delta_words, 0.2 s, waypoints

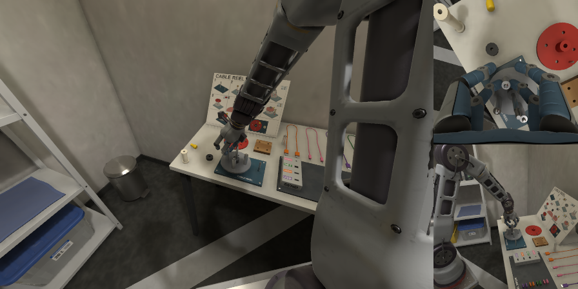R 36 424 507, -23 94 26, 73 -1 69, 31, tips 18 -23 146, 18 23 146, -18 13 148, -18 -13 148. Base. Head -10 39. Camera 514, 0 63 78, 100 0 0

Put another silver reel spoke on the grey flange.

R down 5 tipaway 0 open 1t500500500i500500500m500476488r500524488 B500499501 E499500
